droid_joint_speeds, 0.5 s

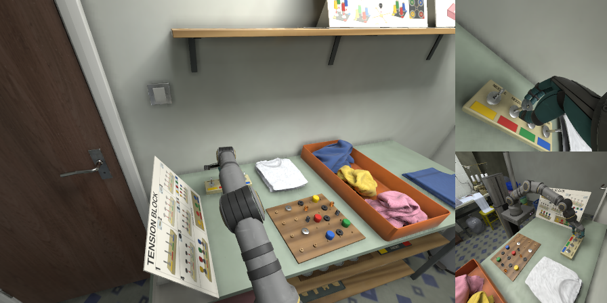R joints -10 55 -24 57 19 35 3, 699 -25 884, 0 0 -100, 98 -21 0, 21, tips 12 23 104, 20 57 106, 5 57 105. Torso joints 490. Base. Camera 26 135 1482, 80 -22 -56, -27 -96 0

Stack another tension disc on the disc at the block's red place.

[0.00, 0.02, 0.01, 0.00, 0.00, -0.02, 0.00, 0.91, 0.000, 0.000, 0.000, 0.000, 0.000, 0.000, 0.000, 0.000, 0.000, 0.000, 0.000, 0.000, 0.000]
